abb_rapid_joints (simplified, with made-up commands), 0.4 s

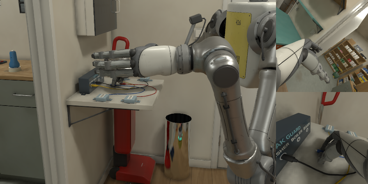R joints 14 51 -15 89 10 -93 128, 578 -658 7, 37 -12 -92, -31 -95 0, 0, tips 18 39 121, 20 62 122, 7 48 68, -11 46 61. L joints 15 20 41 135 -130 77 -105, 547 323 365, 70 -70 -10, -71 -71 2, 104, tips 9 10 133, 25 -112 135, 6 -113 135, -11 -113 131. Torso joints 747. Base. Camera 542 1024 489, -6 -95 -30, -100 7 -1
T_ROB_R: MoveAbsJ [13.7,51.1,-15.4,89.1,9.9,-92.6,127.6], v10, fine, tool0;
T_ROB_R: g_MoveTo 0.0;
T_ROB_R: Set_thumb [17.9,39.2,121.4];
T_ROB_R: Set_index [20.2,61.8,122.3];
T_ROB_R: Set_middle [7.3,48.2,68.0];
T_ROB_R: Set_ring [-10.7,45.6,60.6];
T_ROB_L: MoveAbsJ [15.3,19.6,40.9,134.8,-130.4,77.3,-104.7], v10, fine, tool0;
T_ROB_L: g_MoveTo 103.7;
T_ROB_L: Set_thumb [8.8,9.9,133.1];
T_ROB_L: Set_index [24.9,-112.5,134.8];
T_ROB_L: Set_middle [6.5,-112.5,135.3];
T_ROB_L: Set_ring [-11.4,-113.2,131.3];
Set_torso [746.6];
Set_base [0.0,0.0,0.0];

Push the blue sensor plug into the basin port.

T_ROB_R: MoveAbsJ [15.1,53.3,-13.0,90.1,12.2,-94.5,124.3], v100, fine, tool0;
T_ROB_R: Set_thumb [18.9,49.2,118.4];
T_ROB_R: Set_index [21.2,52.9,118.4];
T_ROB_R: Set_middle [7.3,48.0,68.2];
T_ROB_R: Set_ring [-10.7,46.4,60.2];
